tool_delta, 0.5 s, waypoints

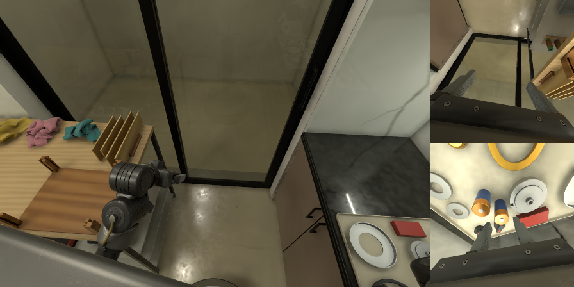R 784 689 142, 7 94 34, -98 -1 21, 47. L -167 575 358, 15 81 57, -97 0 24, 110. Base. Camera 770, 0 76 65, 100 0 0

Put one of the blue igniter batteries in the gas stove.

R506500517502501501500 L500499499
